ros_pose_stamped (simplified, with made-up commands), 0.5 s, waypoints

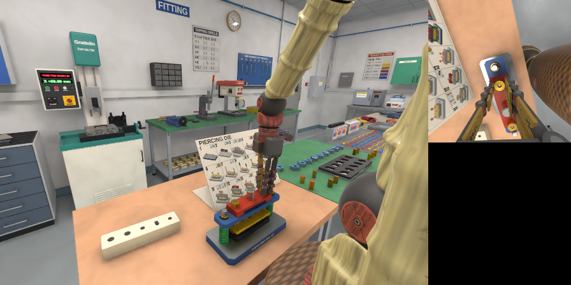R 384 -97 164, 0 1 -100, -99 10 0, 26. Base. Camera -44 337 496, 83 -47 -29, -49 -87 1
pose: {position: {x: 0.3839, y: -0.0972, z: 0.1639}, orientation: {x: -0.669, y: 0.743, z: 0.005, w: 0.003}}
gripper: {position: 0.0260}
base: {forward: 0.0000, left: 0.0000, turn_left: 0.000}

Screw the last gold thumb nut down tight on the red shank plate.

pose: {position: {x: 0.3840, y: -0.0987, z: 0.1633}, orientation: {x: -0.173, y: 0.985, z: 0.000, w: 0.000}}
gripper: {position: 0.0002}
base: {forward: -0.0001, left: 0.0000, turn_left: 0.000}
